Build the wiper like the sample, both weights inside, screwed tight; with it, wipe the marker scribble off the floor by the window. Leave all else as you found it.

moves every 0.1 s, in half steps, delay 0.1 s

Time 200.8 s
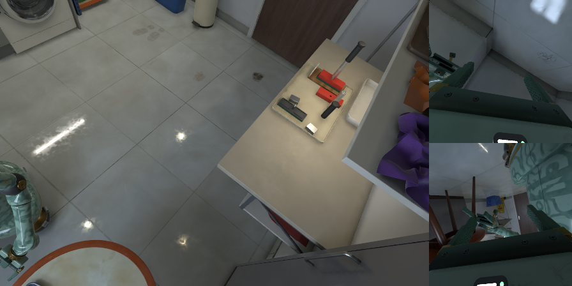C559 R265847259578537550446500584110e200772273 L311853253438560449577534446110e337768330

hold
B499502503
B498506512
B496511524
B494517536
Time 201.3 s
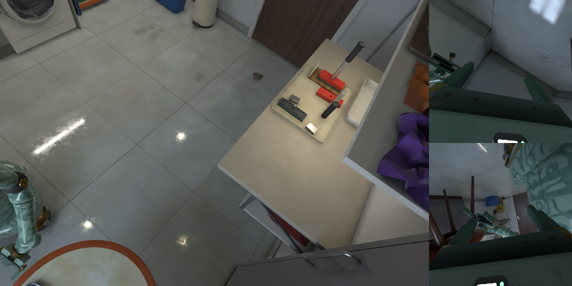C559 R268847260577537552444500583110e202772273 L315853255439560448578534448110e338768332

B492522547
B491527556
B489530564
B487533570
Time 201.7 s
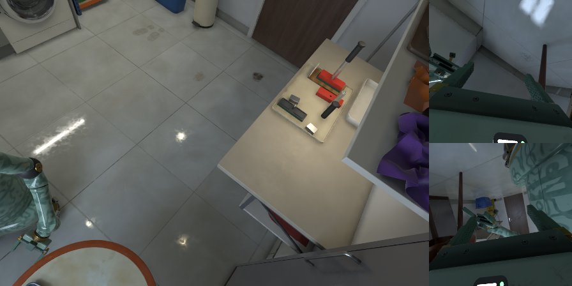C559 R289847269568537563432500573110e219772272 L336853271448560439585534460110e347768349

B486535574
B486536576
B486536577
B487535575
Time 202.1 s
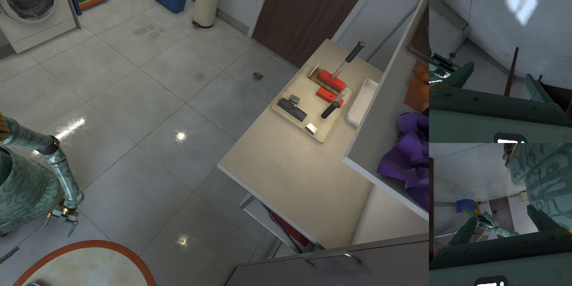C559 R317847288552537577417499556110e248772276 L362853301463560429592534480110e355768378

B487534572
B488531566
B490527559
B492523550
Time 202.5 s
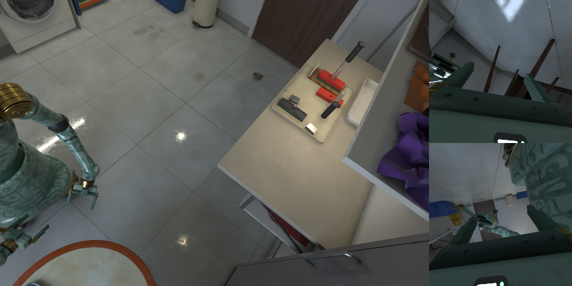C559 R338847312535537586407499538110e274772285 L379853334478560423594534500110e357768409

B493519539
B495514528
B497508516
B500503507
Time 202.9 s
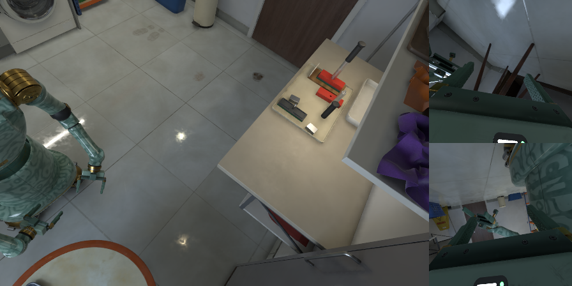C559 R347847325525537589404500527110e288772293 L386853352487560421594534510110e354768426

B501502509
B501505519
B501510532
B501513543
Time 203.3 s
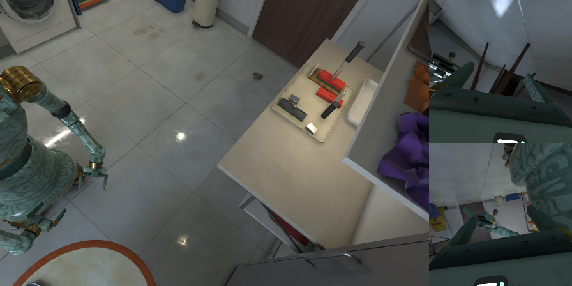C559 R351847329521537590403500523110e292772294 L388853357490560420593534514110e353768430

B501515553
B502517561
B502520568
L500500500 B502521573
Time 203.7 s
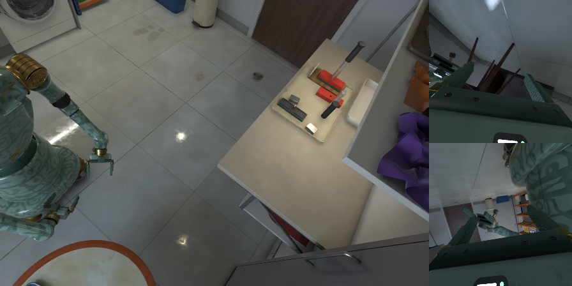C559 R362847346506537593400500507110e309772301 L394853380504560420589534530110e349768444

B502522576
B502523577
B501523576
B501521574
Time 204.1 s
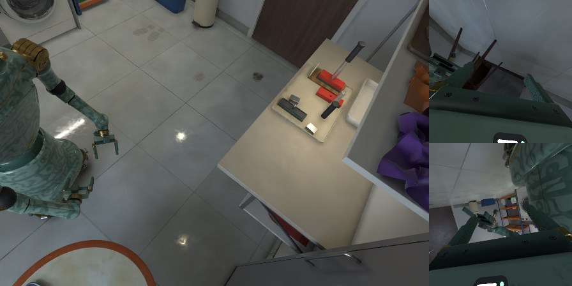C559 R373847372484537592401499483110e332772316 L397853412522560423580534549110e338768464

R498498499 B502520569
B502518563
B501516555
B501513546
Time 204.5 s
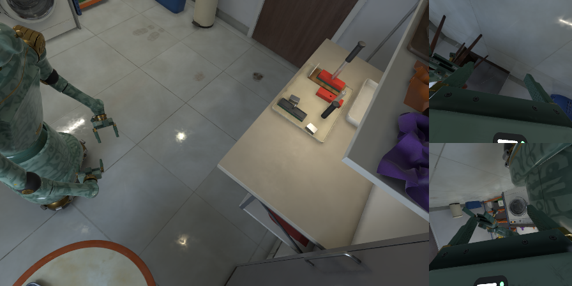C559 R378847396466537587407499464110e349772333 L392854440537560429568534564110e324768480

B501510536
B501507524
B501504512
hold
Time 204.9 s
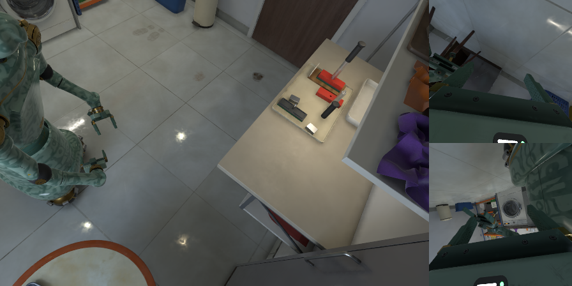C559 R378847408458537583411499455110e356772344 L388853453544560433562534571110e315768487

hold
hold
hold
hold
R500494500e500496500 L500494500
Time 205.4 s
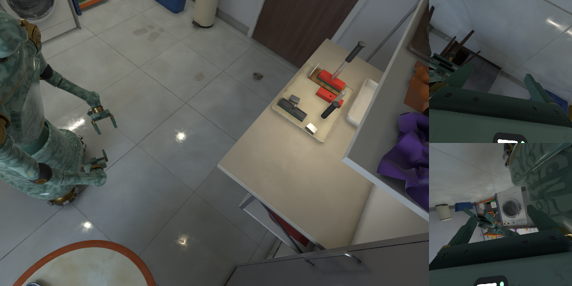C559 R378847408458537583411499455110e357772345 L388853453544560433562534571110e314768487

R502486501e501488503 L502486501e500488504
R502478501e503478504 L502478501e500480504
R500472500e503468506 L500472500e501474503
R501466498501500498500e503460506 L500466500501500498500e499466502
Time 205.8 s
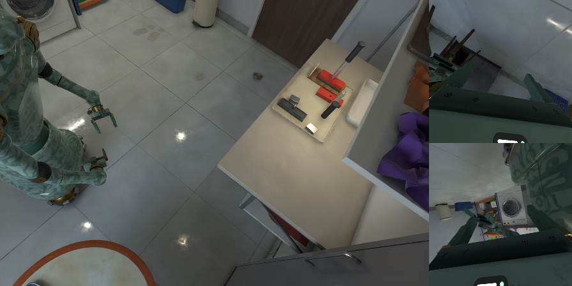C559 R378843408458537583411500455110e357769345 L389850453544560433562534571110e314766488

R500458500e502456505 L500458500e498462504
R500452500e495454504 L500452500e495458504
R500448500e490456502 L500446500e494456508
R500450500e493456501 L500450500e494458506
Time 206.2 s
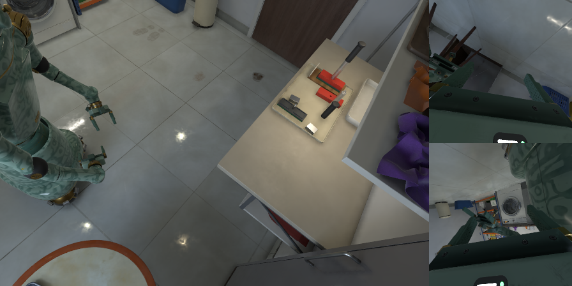C559 R379834408458537583411500455110e357760346 L389840454545560433562533571110e313758489

R500458500e501454507 L500456500e499460502
R500460500e506452510 L500460500e501462498
R504460497498500499500e505452512 L500460500e501462498
R505464496e510450515 L498460499e502462496
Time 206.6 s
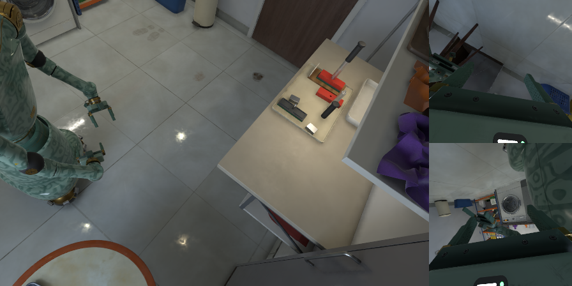C559 R379824408458537583411500455110e356750347 L389831454545560433562533571110e312749490

R502462496498500499500e507450517 L498460499e501460498
R500458500e506450519 L500460500e501460498
R498452504501500498500e497452514 L500458500e501460498
R502448505502500496500e497452510 L500458500e501460498
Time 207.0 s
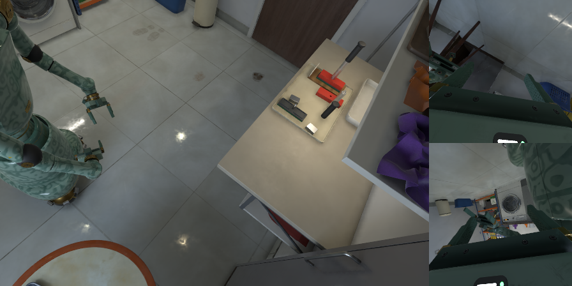C559 R379815408459538583411501455110e358740351 L389822454545560433562533571110e312740489

R508446502500500496500e496452503 L500456500e501458498
R511446501500498496500e502450501 L498458499e502458496
R511444501500498496500e496454500 L498458499e499460497
R511446501501500494500e494456499 L500458500e499460497
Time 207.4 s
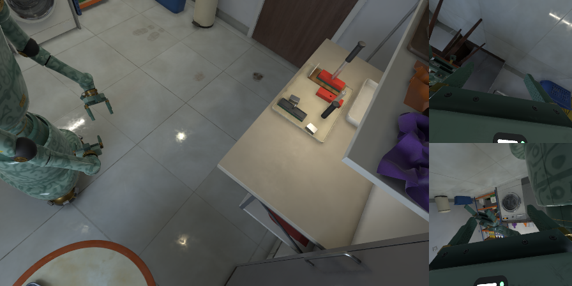C559 R381804408460539583411504455110e357729352 L389813454545560433562533571110e312731489

R509448500e500452500 L498460499e502460496
R509450500500500496500e505450503 L500460500e503460495
R509446500500500496500e497452501 L500458500e501458498
R508448502500500496500e500450500 L498458499e502458496
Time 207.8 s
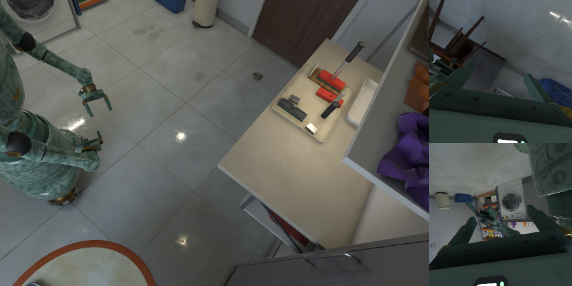C559 R383792408461540583411507455110e357719352 L389804454545560433562533571110e312722488

R506446501500500496500e500452500 L498458499e502458496
R509444500502500496500e498452499 L500458500e502458496
R509446500502500496500e496454500 L500456500e499458497
R507450499500500496500e500454500 L497460501e500460496
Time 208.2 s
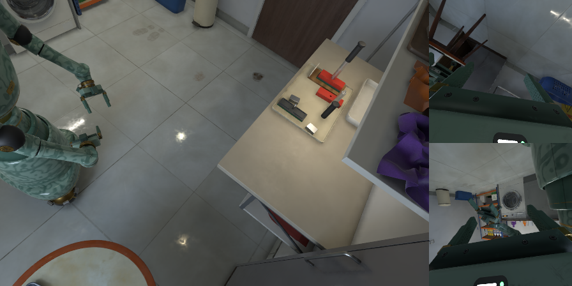C559 R385781409463541583411510455110e356708352 L389795453545560433562533571110e312713487

R506448501500500496500e496454500 L497458501e502458496
R506448501e500450500 L500458500e502458496
R506448501500500496500e498454499 L500458500e502458496
R506448501e500452500 L498460499e503458495
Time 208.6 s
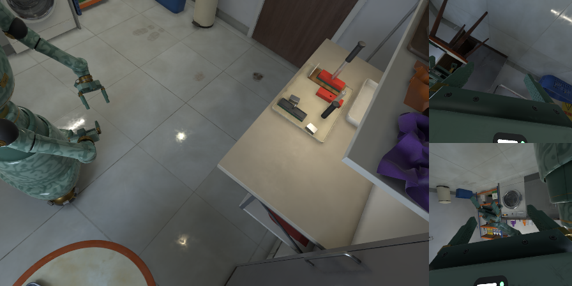C559 R387769409464542583412513455110e356698352 L389786453545560433562533571110e312704487

R504448500501500498500e502450501 L498458499e503456495
R504450500501500498500e504450502 L498458499e503458495
R504450500500500496500e497454501 L500458500499500502500e502458496
R506452501e504450502 L500460500e506458494
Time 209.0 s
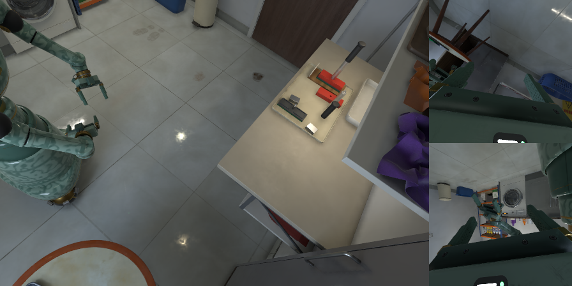C559 R388758409465542584412515455110e356687352 L389777453545560433562533571110e313695486

R504458500e520440506 L498466499e509458491
R503466499501500498500e545424513 L498474499e513462489
R502476501e531446510 L500480500e509472491
R502484501e508478502 L500488500e502486496
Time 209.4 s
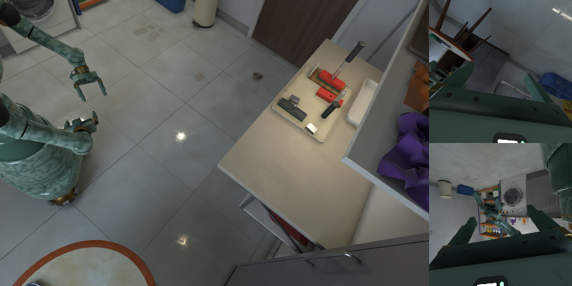C559 R389750409466542584412517455110e360674353 L389770453544559433562534571110e315686484

Re500496500 Le498496499
hold
hold
hold
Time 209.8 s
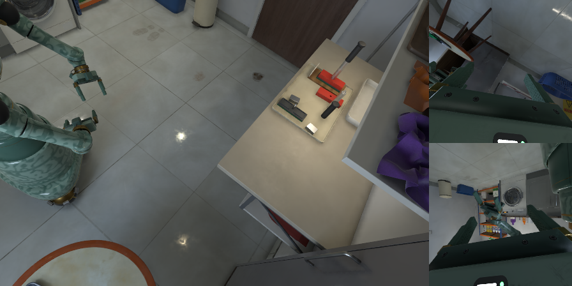C559 R389749409465543584412517455110e361671354 L389769453544560433562534571110e315684483

hold
R509504487496496491500 L502488496506510492500
R519508472492492482500 L504478493510522485500
R521508464491492479500 L506474489512526482500
R521508464491492479500 L507472490513528480500
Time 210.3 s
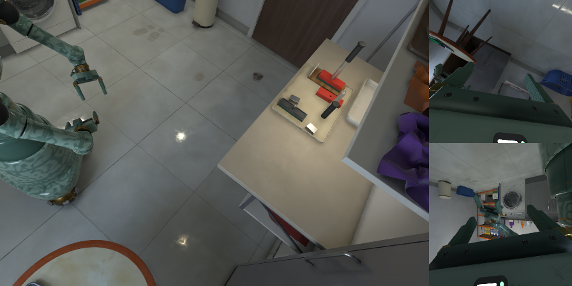C559 R391750406466547581415521452110e360672352 L389767453542560432569528567110e314684484

R523506460489490478500 L506472492514528478500
R525504461489490478500 L506472492514528478500
R524504463489490478500 L505472491516528479500
R521502464487490477500 L504472493516528479500
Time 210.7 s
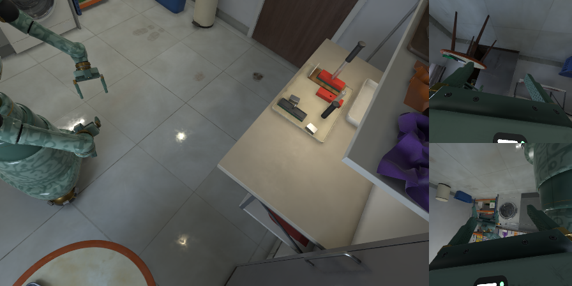C559 R396751398469559575423530444110e357675348 L391761451537561430585509553110e313683487

R521500464487490477500 L502472492516528479500
R521498464489490478500 L504472493516528479500
R521494464489490478500 L502474496516528479500
R519494465487490477500 L502474496516528479500
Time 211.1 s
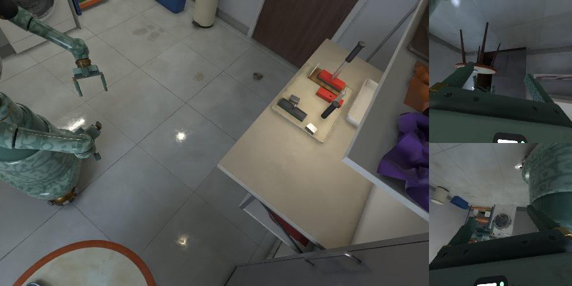C559 R401752390475570567433537436110e353677343 L391756449532564431594489533110e312682490

R518492466486490479500e485506469 L500474496516528479500
R520490467488488480500 L502474496518526480500
R517488468488488480500 L501474498518526480500
R516484470487490477500 L500474500518526480500
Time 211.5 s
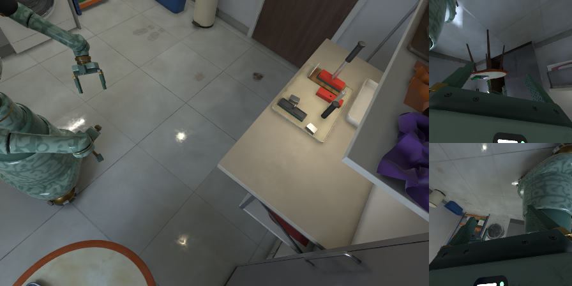C559 R406750382482580558445540427110e350678337 L392750448528568433595471511110e312681493

R515482472487490477500 L500472500518526480500
R512482473488488480500 L500472500518526480500
R513480475488488480500 L502472501518526480500
R513478475488488480500 L502472501518526480500
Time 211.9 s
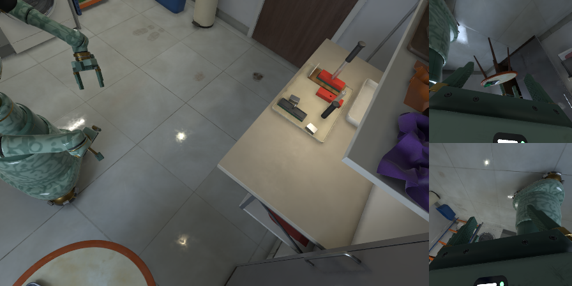C559 R409746376491587549458541419110e346679332 L392744448526573437589457487110e311680497

R512474477489488478500 L501472503520526479500
R509472478487488477500 L501472503520526479500
R508472481488488480500 L501470503520524479500
R507470483488488480500 L501470503520524479500
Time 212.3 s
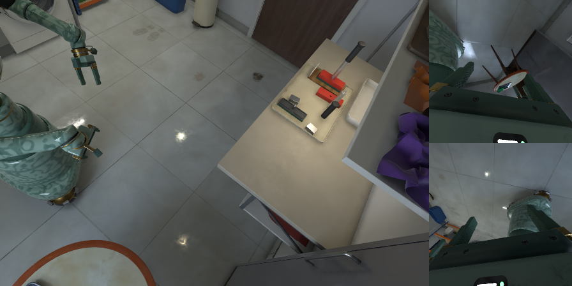C559 R412741371502592540473539412110e342680326 L392738449526578443577448463110e311678501

R506466485489488478500 L500470504520524479500
R505464487489488478500 L502468505520524479500
R504464488488488480500 L501466507522524480500
R501462489488488480500 L502464505522522480500
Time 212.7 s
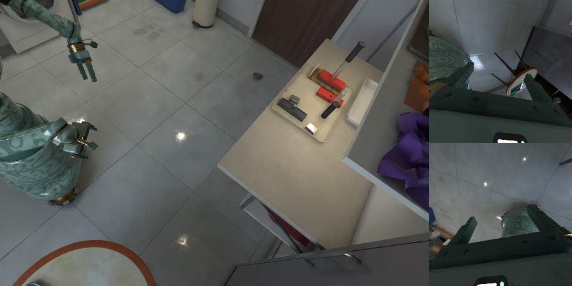C559 R413734368513594532487534407110e339679321 L393732450529582451559444442110e311676505

R499460493489488478500 L502464505522522480500
R497456494489488478500 L501462507523522478500e497494510
R496454495491488479500 L501460507523522478500
R495454497491488479500 L502460508522522480500
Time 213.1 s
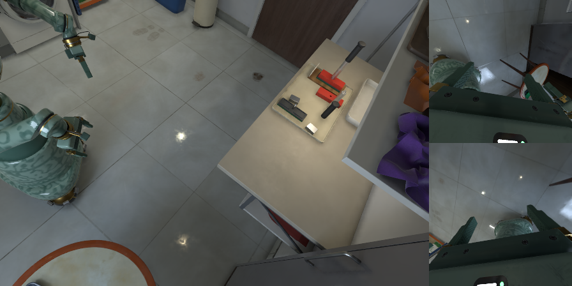C559 R413725366526593526500526404110e335679317 L393724451534585460539448424110e311674508

R493452501492488477500 L502458508523520478500
R488450501492488477500 L500456509523520478500
R485446503492488477500 L498454508525520479500
R484446505492488477500 L500450509526518477500
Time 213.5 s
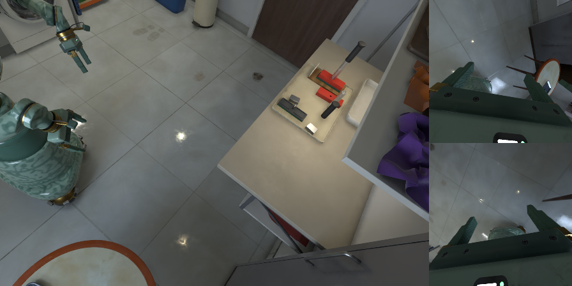C559 R411714365539589522513519403110e331678312 L393715453543585469518458411110e310672511

R483444507492486477500 L500448509526518477500
R480442508493486478500 L498448508525518479500
R477442508493488478500 L497446510526516477500
R476444507495488479500 L497442510526514477500
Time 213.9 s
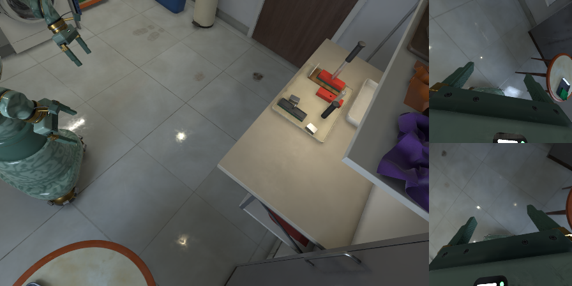C559 R407702367552583522525510404110e327677308 L393703455553582478499475403110e311669514

R477448508496490482500 L494442511525514479500
R480456508497492485500 L494446508522512480500
R484466505498494487500 L494460506516508483500
R489476503498496492500 L497476505510504490500
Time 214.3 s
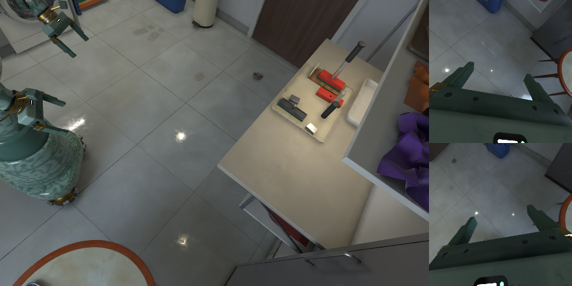C559 R402691368561576523533502406110e324676305 L392691457564576487486494401110e311667517

R494488503500498496500 L499486502506502497500
R497494501501498498500 L500494500503502499500
hold
R500498500
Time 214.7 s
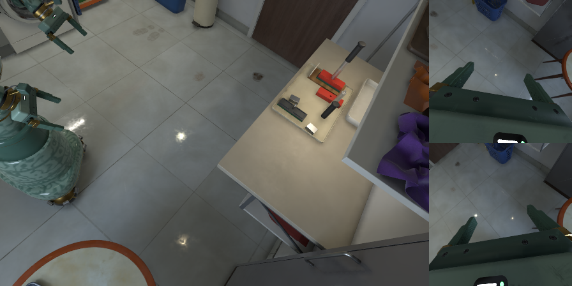C559 R401688369564573524535500406110e322675304 L392688458567573489484500401110e311666518

hold
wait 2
B502502499
B505505497
B509509494
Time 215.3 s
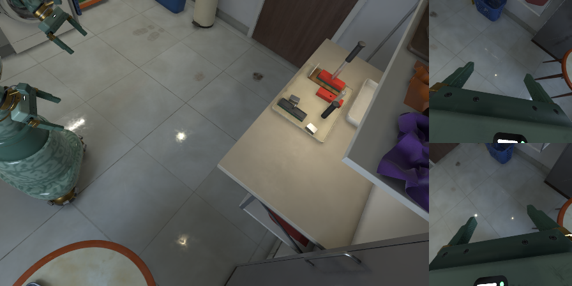C559 R401687369564573524535500406110e323675304 L392688458567573489483500401110e311666518

B514513492
B518516490
B520519488
B523522486
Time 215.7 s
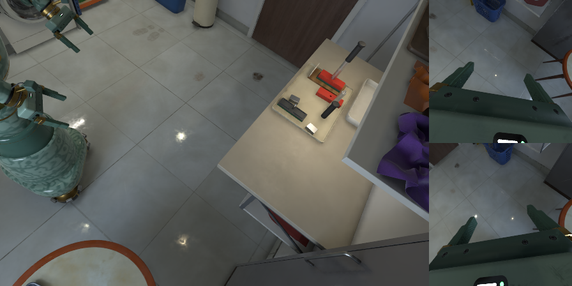C559 R405687372564573523533500406110e326675309 L398688462567573487481500402110e319666524

B526525484
B529528483
B532530482
B533531480
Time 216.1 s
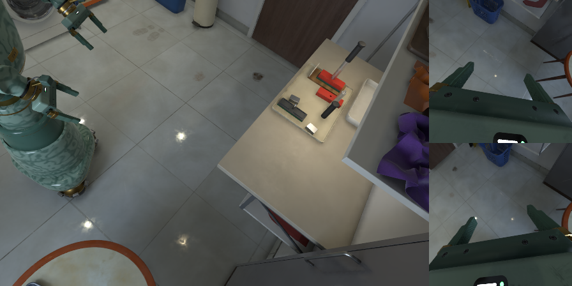C559 R413687379565573520529500404110e331675320 L411688468566573484477500403110e335666534

B534532479
B535532479
B536533479
B536533479
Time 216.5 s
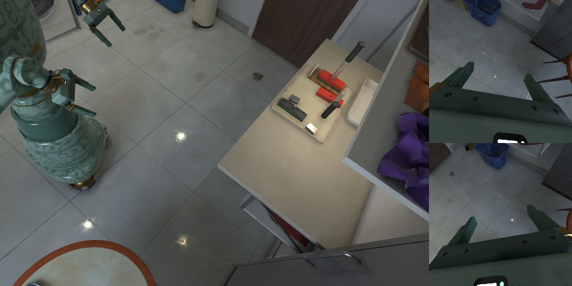C559 R425687387567573516523500403110e340675333 L428688476565573480471500404110e356666547

B535533479
B534532480
B533531481
B531529482
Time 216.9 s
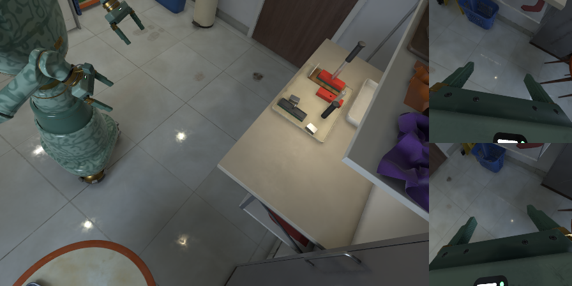C559 R438687394567573511517500401110e349675346 L447688484563573476465500406110e380666558

B529527483
B526524484
B523522486
L498498499 B520519488
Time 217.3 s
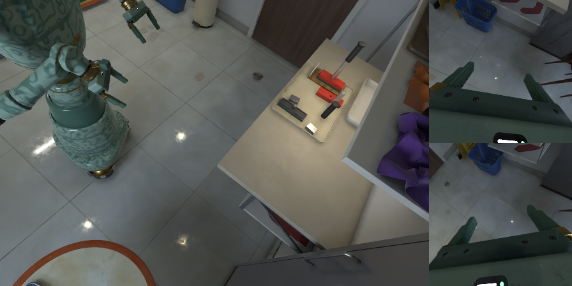C559 R450687400568573508511500401110e358675356 L463688489562573473460500408110e399666567

B517516490
B513512492
B509509495
B505505497
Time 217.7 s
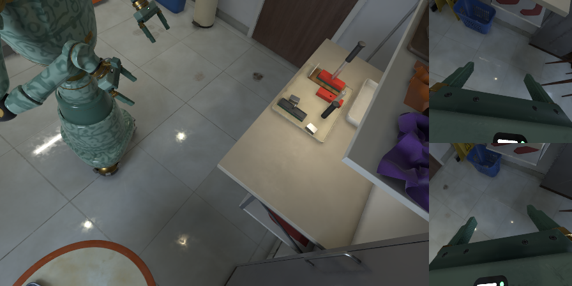C559 R456687403568573506508500400110e363675362 L473688491561573471457500410110e411666571

B502502499
B503503498
B506506496
B510510494
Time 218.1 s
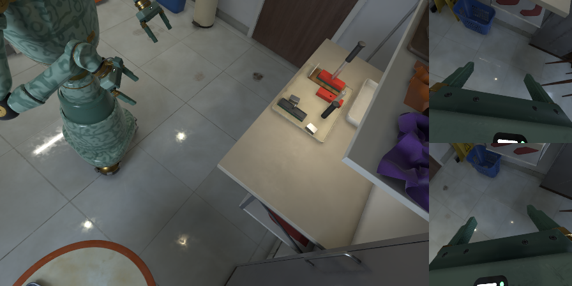C559 R457687404568573505508500400110e365675364 L474687492561573470456500410110e414666572

B514513492
B518517490
B521520488
B524523486
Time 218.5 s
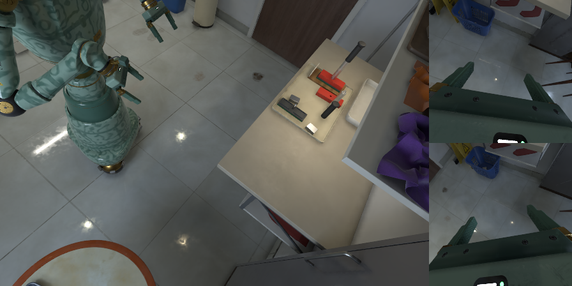C559 R463687406568573504505500400110e369675368 L482687493560573469454500411110e423666575

B527525484
B530527482
B532529481
B533531481
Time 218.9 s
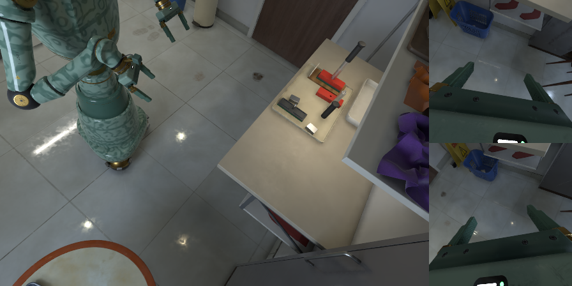C559 R473687410568573500500500400110e378675376 L496687496559573466450500413110e442666581

B534532480
B535532480
R500500500 B536533479
B535533479
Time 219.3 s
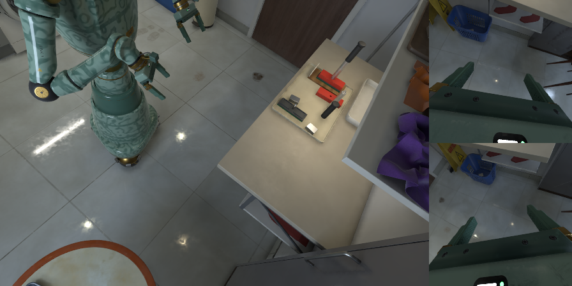C559 R487687414568573496494500400110e390675386 L515688499557573462445500417110e466666587

B535532480
B534531481
B532530481
B530529482
